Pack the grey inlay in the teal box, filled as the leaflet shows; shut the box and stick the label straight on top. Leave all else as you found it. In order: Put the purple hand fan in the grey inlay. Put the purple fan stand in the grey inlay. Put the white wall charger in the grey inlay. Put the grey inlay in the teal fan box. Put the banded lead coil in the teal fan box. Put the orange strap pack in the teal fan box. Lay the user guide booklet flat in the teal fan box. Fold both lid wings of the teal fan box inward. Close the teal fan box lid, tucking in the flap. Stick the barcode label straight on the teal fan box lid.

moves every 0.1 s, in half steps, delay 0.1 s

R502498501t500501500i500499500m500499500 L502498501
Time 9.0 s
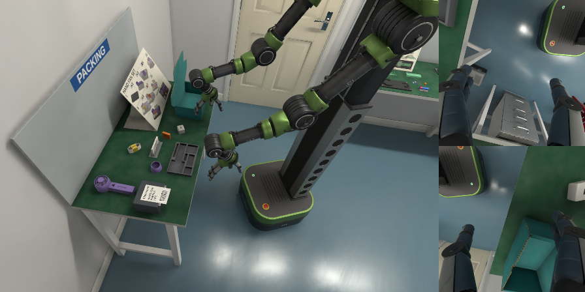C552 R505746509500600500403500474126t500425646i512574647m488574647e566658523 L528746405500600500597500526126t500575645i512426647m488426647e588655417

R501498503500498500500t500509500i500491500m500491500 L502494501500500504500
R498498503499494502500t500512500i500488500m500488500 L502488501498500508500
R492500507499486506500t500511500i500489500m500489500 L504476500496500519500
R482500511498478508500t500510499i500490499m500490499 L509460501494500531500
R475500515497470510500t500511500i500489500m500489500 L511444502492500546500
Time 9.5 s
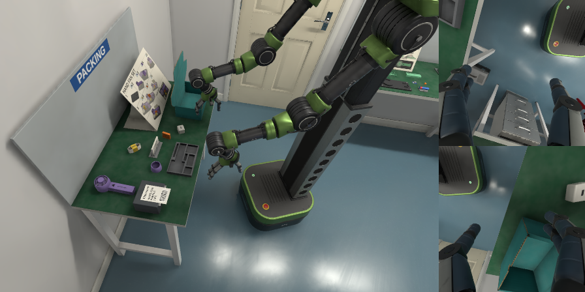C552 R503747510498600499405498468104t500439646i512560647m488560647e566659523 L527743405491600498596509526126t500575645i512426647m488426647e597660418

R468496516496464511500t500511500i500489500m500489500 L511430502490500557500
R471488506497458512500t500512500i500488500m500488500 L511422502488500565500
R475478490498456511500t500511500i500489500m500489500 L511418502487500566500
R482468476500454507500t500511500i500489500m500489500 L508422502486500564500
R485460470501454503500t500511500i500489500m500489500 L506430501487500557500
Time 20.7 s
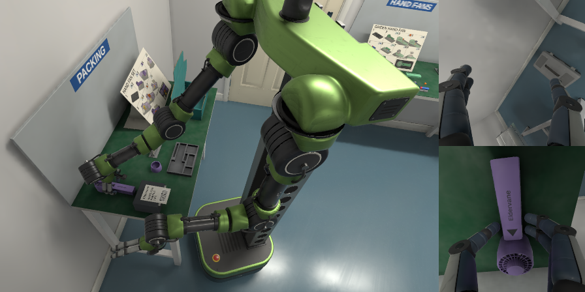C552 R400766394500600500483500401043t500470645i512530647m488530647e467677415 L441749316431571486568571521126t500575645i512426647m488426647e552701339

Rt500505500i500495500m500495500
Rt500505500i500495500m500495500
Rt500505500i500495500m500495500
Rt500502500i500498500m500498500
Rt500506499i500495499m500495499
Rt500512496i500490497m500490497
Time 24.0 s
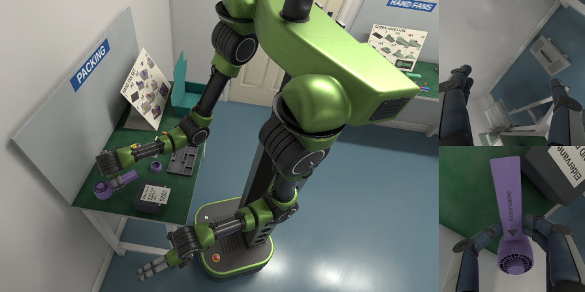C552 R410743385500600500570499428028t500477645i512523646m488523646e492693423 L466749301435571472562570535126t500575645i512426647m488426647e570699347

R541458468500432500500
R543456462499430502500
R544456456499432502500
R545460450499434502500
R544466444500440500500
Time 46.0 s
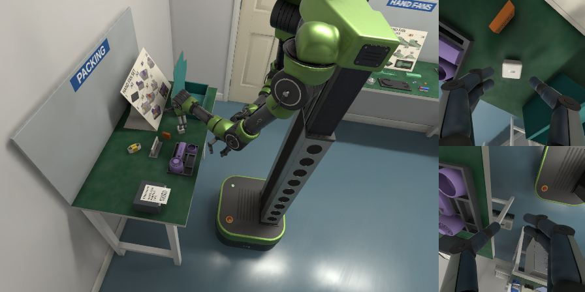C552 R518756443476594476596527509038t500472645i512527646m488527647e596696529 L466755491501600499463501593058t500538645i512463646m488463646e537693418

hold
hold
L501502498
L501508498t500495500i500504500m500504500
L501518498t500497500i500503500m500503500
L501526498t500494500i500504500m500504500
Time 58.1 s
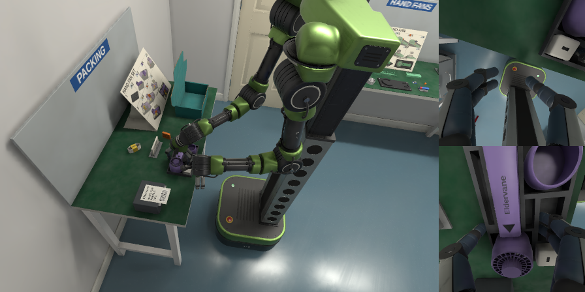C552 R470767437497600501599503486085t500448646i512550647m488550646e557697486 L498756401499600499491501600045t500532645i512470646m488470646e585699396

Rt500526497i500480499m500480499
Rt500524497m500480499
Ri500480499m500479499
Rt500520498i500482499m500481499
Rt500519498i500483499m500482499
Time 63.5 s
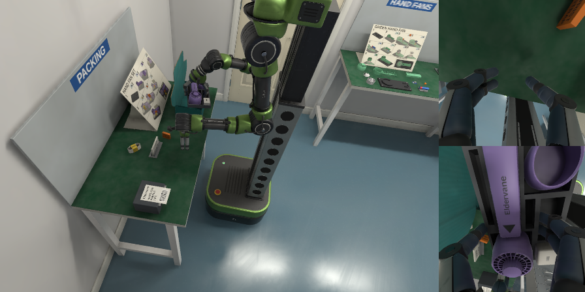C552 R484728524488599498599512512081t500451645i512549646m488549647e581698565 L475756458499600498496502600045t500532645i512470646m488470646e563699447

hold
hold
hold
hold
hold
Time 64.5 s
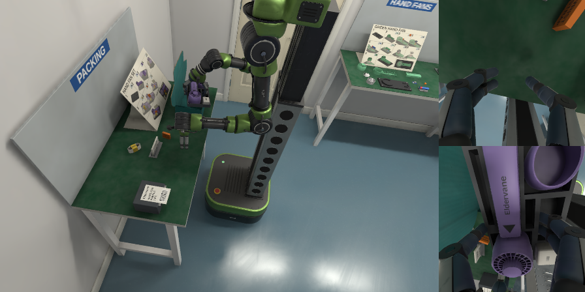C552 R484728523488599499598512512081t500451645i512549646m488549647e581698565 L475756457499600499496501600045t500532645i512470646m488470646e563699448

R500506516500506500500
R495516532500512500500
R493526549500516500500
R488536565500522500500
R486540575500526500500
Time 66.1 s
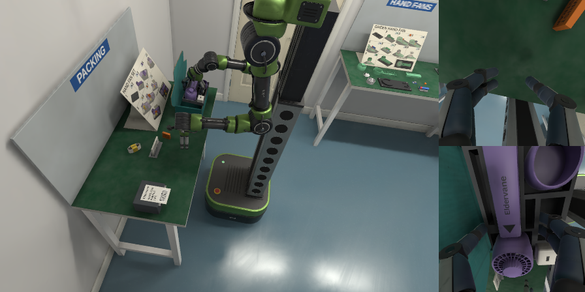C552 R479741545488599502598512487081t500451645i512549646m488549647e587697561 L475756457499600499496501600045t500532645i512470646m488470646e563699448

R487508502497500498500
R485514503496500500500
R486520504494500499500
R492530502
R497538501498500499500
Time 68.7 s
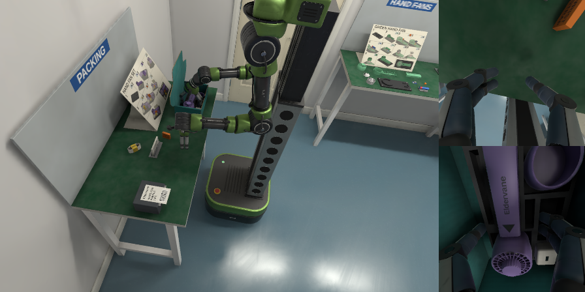C552 R476766545496600498599504486087t500448645i512552646m488552647e580699558 L475756457499600499496501600045t500532645i512470646m488470646e563699448

hold
R501496498502500504500t500499500
R501494498505500507500
R500492500506500513500
R500490500506500517500t500499500
R499490502504500521500
R497488501503500523500t500501500i500499500m500499500
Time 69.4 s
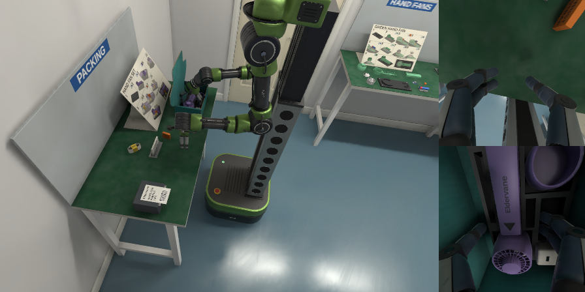C552 R476765545488599502598512486089t500447645i512553646m488552647e584698559 L475756457499600499496501600045t500532645i512470646m488470646e563699448

R497490501503500523500i500498500m500498500
R496490500501500522500t500504500i500499500m500499500
R496494500502500517500t500505500i500495500m500496500
R496496500501500514500t500511501i500491501m500491501
R496498500501500510500t500517499i500485500m500485500
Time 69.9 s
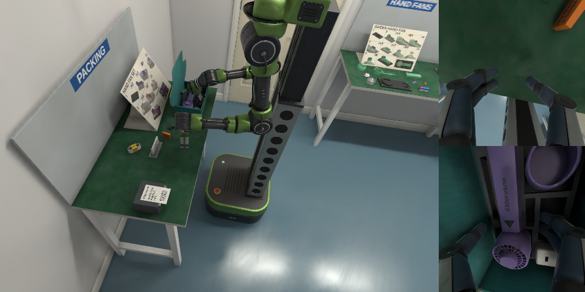C552 R475763545474596503596526487084t500451645i512552646m488552646e588697561 L476756457499600499496501600045t500532645i512470646m488470646e563699448

R497498501500500507500t500516499i500486500m500486500
R497498501501500505500t500510499i500491500
R500500500501500505500t500492500i500502500m500502500
Rt500488501i500504500
Rt500487501i500504500
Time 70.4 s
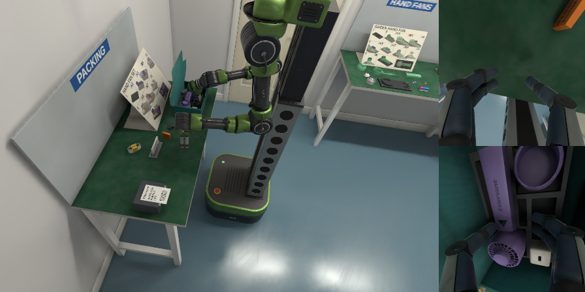C552 R474763545469595504594532487062t500462645i512541647m488542647e589696562 L476756457499600499496501600045t500532645i512470646m488470646e563699448

Rt500495500
Rt500501500i500500499
Ri500499500m500499500
hold
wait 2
R502492501 L495494497499504502500t500501500i500499500m500499500
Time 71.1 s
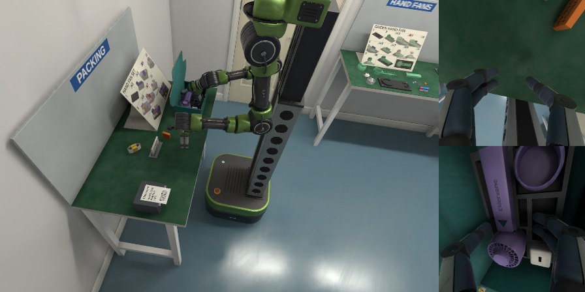C552 R474763545468595504594532487070t500456646i512543647m488543647e589696562 L475756457499600499496501600045t500532645i512470646m488470646e563699448

R503482499 L487488490495508504500
R504464500 L473478482491518508500
R504448500 L459470474486528513500
R504430500 L443460467482538519500
R506418501 L433454461478546522500
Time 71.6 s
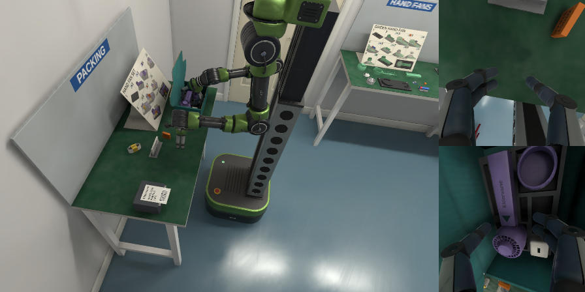C552 R474755545468595504594532487070t500456646i512543647m488543647e591696563 L469751453492599492510508599047t500533645i512469646m488469646e558700447

R516414512500506500500 L426454460474552524500
R530420529500512500500 L424458463474556524500
R549430556500524500500 L425464470474558524500
R564440581500532500500 L425472477473558523500
R576448600500540500500 L426480485474560522500
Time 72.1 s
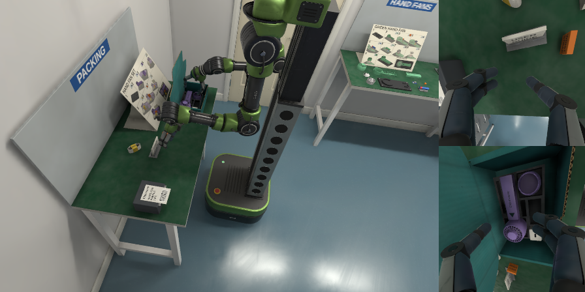C552 R481739553469595507592532476070t500456646i512543647m488543647e599693563 L452743445468593483545531584047t500533645i512469646m488469646e546701446

R579454606502542501500 L428488493475560520500
R576460600502542501500 L430494501474562517500
R568464586502536501500 L430500508475562515500
R551474564501528498500 L431506515474564513500
R534482545501518498500 L431510520476564509500
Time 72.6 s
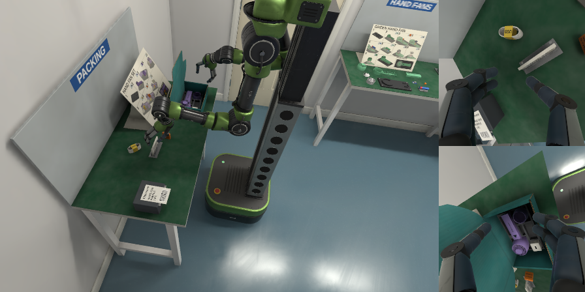C552 R496731573472595515582532452070t500456646i512543647m488543647e613686553 L436742446449585485571551549047t500533645i512469646m488469646e537701446

R516490523501510498500 L431514527475564507500
R507496511 L434518531476566502500
L436522535476566498500
L438524536476566493500
L443522534478564487500
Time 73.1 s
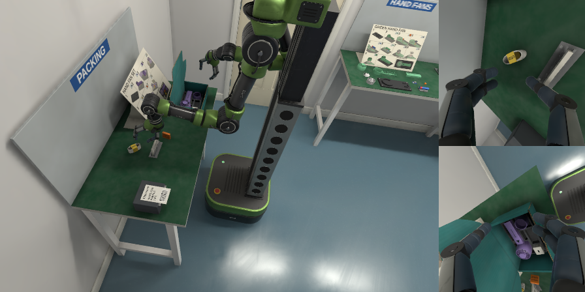C552 R498730576473595517580532449070t500456646i512543647m488543647e613685550 L421746452444583497583556501047t500533645i512469646m488469646e524699447

L448522530480562484500
L454520524480562479500
L459518518480560475500
R503498499 L466514510480558470500
L472510500483556465500
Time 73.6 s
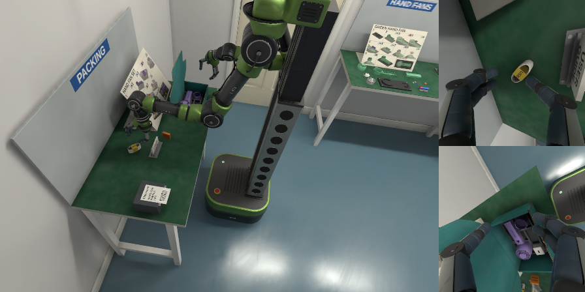C552 R498730576473595517580532449070t500456646i512543647m488543647e613685550 L411751458459591506580539455047t500533645i512469646m488469646e506693451

L481506489485554461500
L487502479487552458500
L495502472490544462500
L499504474491536467500
L502510480494522478500
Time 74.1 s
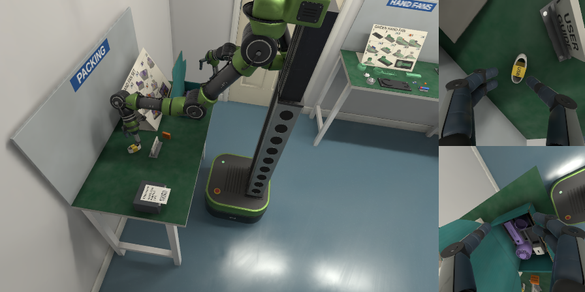C552 R498729576473595517580532449070t500456646i512543647m488543647e614685550 L409753454489599508566513426047t500533645i512469646m488469646e489683452

L503512490498512487500
L503512495499504495500
hold
L502504501
hold
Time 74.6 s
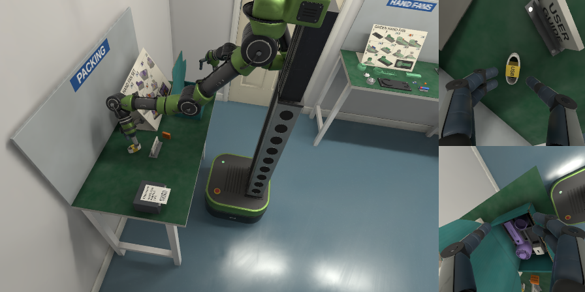C552 R498729576473595517580532449070t500456646i512543647m488543647e614685550 L409755452495600507562508422047t500533645i512469646m488469646e485681453

L502500501
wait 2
L503502499t500498500i500501500m500501500
L503508499t500492498i500506499m500506499
L503518499t500498500i500501500m500501500
L503526499t500491498i500507499m500507499
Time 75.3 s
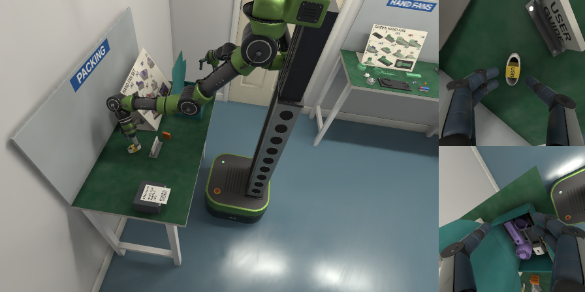C552 R498729576473595517580532449070t500456646i512543647m488543647e614685550 L409757452495600507562508422039t500528644i512472646m488472646e485680453

L502534501t500501501i500501501m500501501
L502538501502498501500t500496500i500504500m500503500
L500532500t500503502i500499501m500499501
L501524498t500497500i500503500m500503500
Lt500496500i500505500m500504500
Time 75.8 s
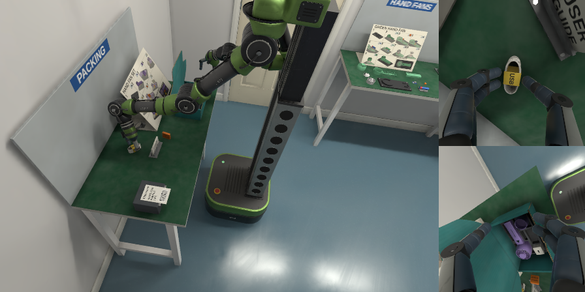C552 R498729576473595517580532449070t500456646i512543647m488543647e614685550 L409764453495600507563509423036t500527646i512474647m488474646e482678453

Lt500495500m500505500
Lt500496500i500505500m500505500
L502498501t500496500i500504500m500504500
Lt500497499i500502499m500502499
Lt500490497i500507498m500507498
Lt500484494i500512496m500512496
Lt500483493i500513496
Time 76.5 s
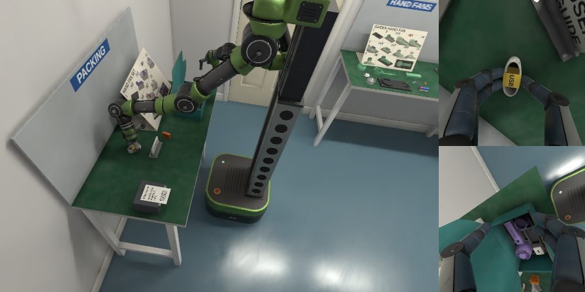C552 R498729576473595517580532449070t500456646i512543647m488543647e614685550 L409765453495600507563509423025t500521645i512479646m488479646e482678453

L503494499i500514496m500513496
L503488499
L503478499t500485495
L502468501499502502500i500514495
L508458507500506504500
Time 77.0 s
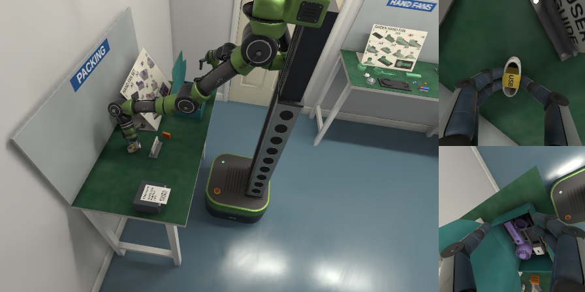C552 R498729576473595517580532449070t500456646i512543647m488543647e614685550 L409763453494600507563509423023t500520644i512480647m488479646e483679453

L512448516500514507500
L522436534502530513500t500486495i500513496
L534430550501544519500m500512496
L551428560500556523500i500512496
L564430565500564523500
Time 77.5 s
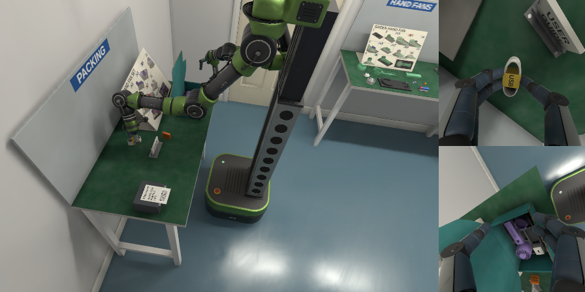C552 R498729576473595517580532449070t500456646i512543647m488543647e614685550 L412751459487599509547514413023t500520645i512480646m488479646e499690454

L580438565500568521500
L592446565497570517500
L605458563496570511500
L613470561494570506500
L620480565496568500500
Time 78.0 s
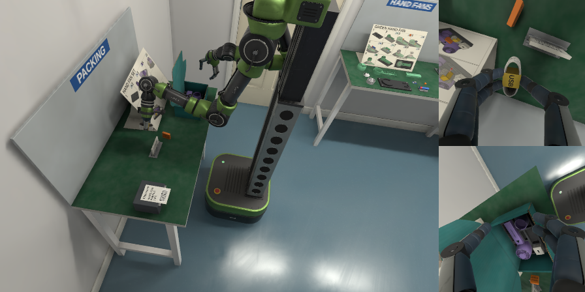C552 R498729576473595517580532449070t500456646i512543647m488543647e614685550 L430739472481597516497516401023t500520645i512480646m488479646e524699453

L624488569494568494500
L623492578495568493500
L619496585493570492500
L614498594494570490500
L606498601494570490500
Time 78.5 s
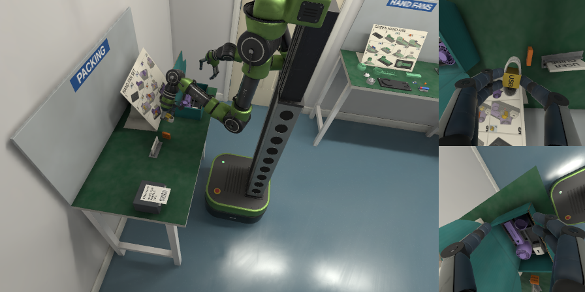C552 R499729576473595517580532449070t500456646i512543647m488543647e613685550 L456736489493598518450512414023t500520645i512480646m488479646e540701448

L597498607494570490500
L588498611496572491500
L578498617496572491500
L569498621496572491500
L559498626498570492500
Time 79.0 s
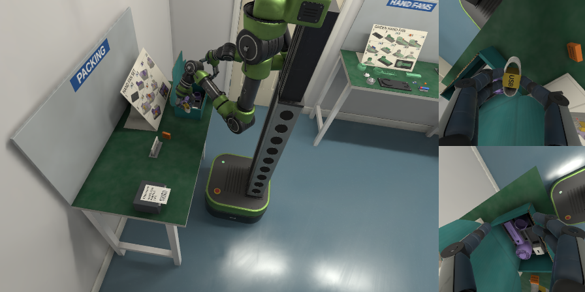C552 R499729576473595517580532449070t500456646i512543647m488543647e613685550 L476736512508599512414513450023t500520645i512480646m488479646e539701450

L547500627497570494500
L532504620497568494500
L519508611495564493500
L507518592497554494500
L498530571497542494500
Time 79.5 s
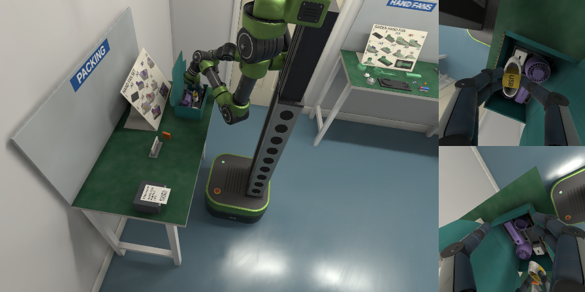C552 R499729576473595517580532449070t500456646i512543647m488543647e614685550 L484737537517599502401517497023t500520645i512480646m488479646e533698464

L495548545499528497500
L495564525501516498500
L499574509
L502574501
L501560498
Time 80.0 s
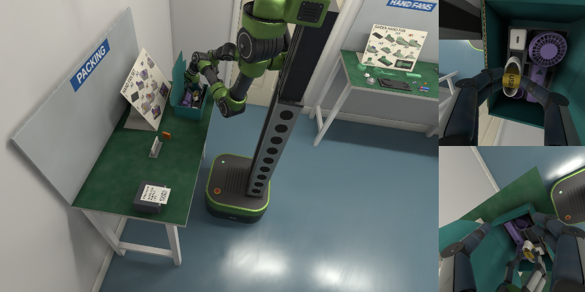C552 R499730576473595517580532449070t500456646i512543647m488543647e614685550 L483749545519598497403519513023t500520645i512480646m488479646e531697468

L501542498
L501522498
hold
hold
hold
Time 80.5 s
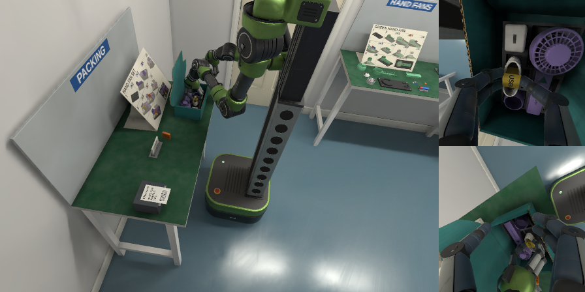C552 R499730576473595517580532449070t500456646i512543647m488543647e614685550 L484756545519598498403519513023t500520645i512480646m488479646e531698467

L501500498
L502504501498496499500
L502508501498494499500
L503510502499492497500
L503512499
L503512499
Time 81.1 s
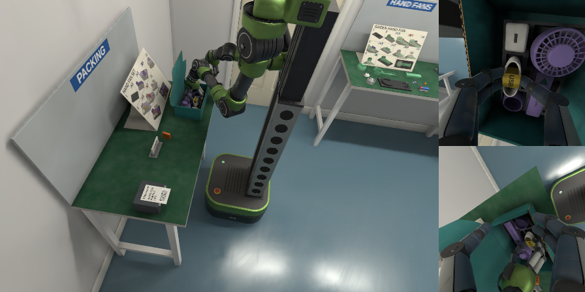C552 R499730576473595517580532449070t500456646i512543647m488543647e614685550 L484758545520598498403520510023t500520645i512480646m488479646e531697468

L501512498500500500500
L501512498
L503512499
L503510499
L503508499
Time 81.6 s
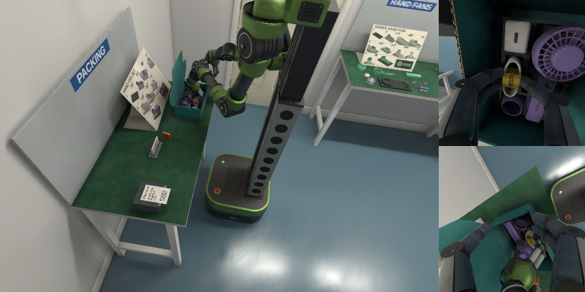C552 R499730576473595517580532449070t500456646i512543647m488543647e614685550 L484761545520598498403520509023t500520645i512480646m488479646e531697469

L501506498
hold
hold
hold
R504500505502504501500 Lt500489496i500511496m500510497
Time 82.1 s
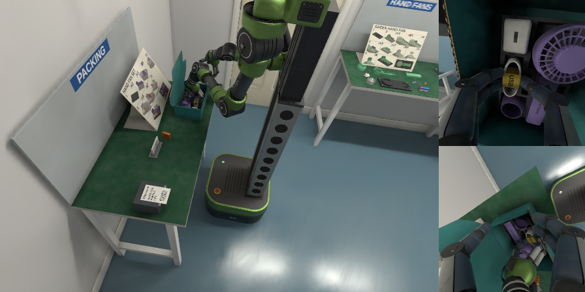C552 R499730576473595517580532449070t500456646i512543647m488543647e614685550 L484762545520598498403520509023t500520645i512480646m488479646e531697469

R506500513502508501500 Lt500495499i500505499m500504499
R514500527500514500500 Lt500501500i500499500m500499500
R520498542500520500500 Lt500502500i500498500m500498500
R525498549500524500500 Lt500503500i500497500m500497500
R526498550500526500500
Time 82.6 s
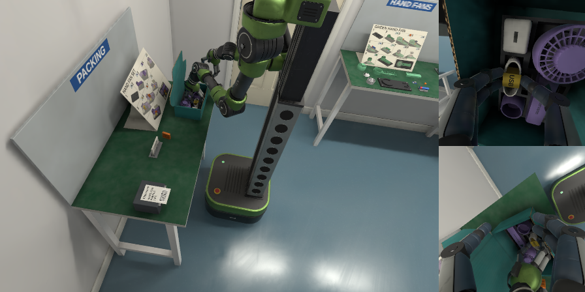C552 R501730583475595520574532441070t500456646i512543647m488543647e613685545 L484762545520598498403520509028t500523645i512478647m488477646e531697469

R523498541500520500500 Li500498500
R515498530500514500500 Lt500501500
R507498516502508501500 L500492500t500501500i500499500
L498484499t500502500i500499500m500499500
R502500501 L497466501
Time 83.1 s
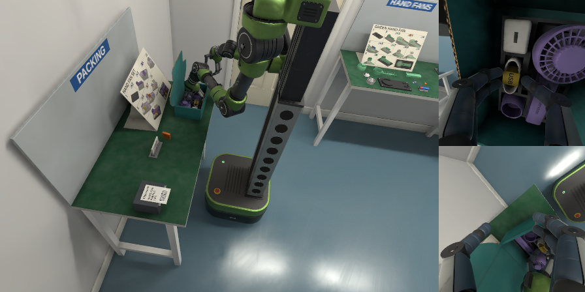C552 R504729589477595522567532433070t500456646i512543647m488543647e611685539 L484761545520598498403520509032t500525645i512476647m488476646e531697469

L496450500
L493430500
L491420495500498500500
L492424482499490502500
L494438459496480502500t500497500i500503500m500503500
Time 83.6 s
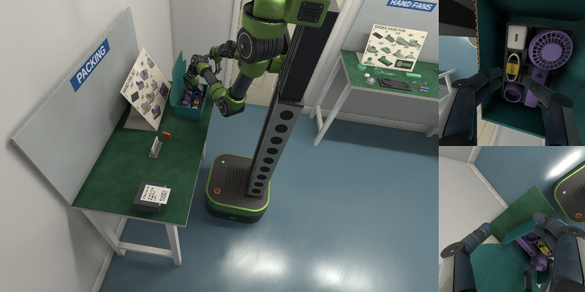C552 R504730589477595523567532433070t500456646i512543647m488543647e612685539 L482747545520598498402520508034t500526645i512475647m488475646e530697469

L496462426495464504500t500496499i500504499m500503499
L497478397494452506500t500498500i500502500m500503500
L497488373495442509500t500496499i500504499m500504499
L490486365497438510500t500500501i500500501m500500501
L477488364496436511500t500497500i500503500m500502500
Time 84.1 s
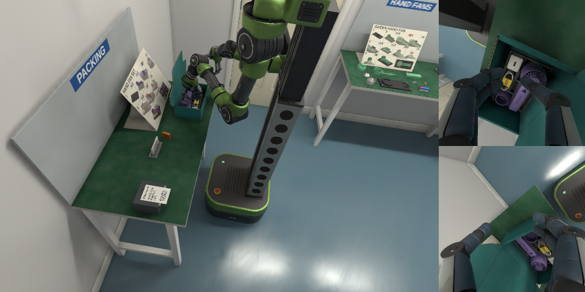C552 R504730589477595523567532433070t500456646i512543647m488543647e612685539 L481741524515599502405515474026t500522645i512479646m488479646e536700457

L465492369496434511500t500501501i500499501m500499501
L448500378494434510500i500499500
L434510386494434510500
L421520394494434510500t500501500
L412530400492434509500
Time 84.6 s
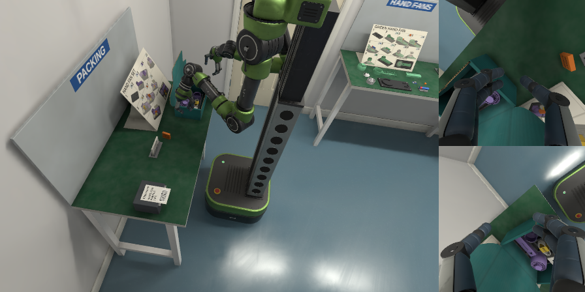C552 R504730589477595523567533433070t500456646i512543647m488543647e612685539 L469742498506600505427507432027t500523646i512478647m488478647e540701449

L406536404492436509500
L405536405492440507500
L416534417493448505500
L432530433494458503500
L458528457495474501500
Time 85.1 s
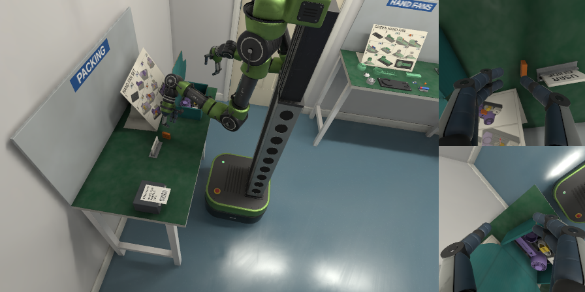C552 R504730589477595523567532433070t500456646i512543647m488543647e612685539 L451749480501600501461502408028t500523645i512478647m488478647e532700452

L477522475
L492516491
L499510497499498502500
R503498499
hold
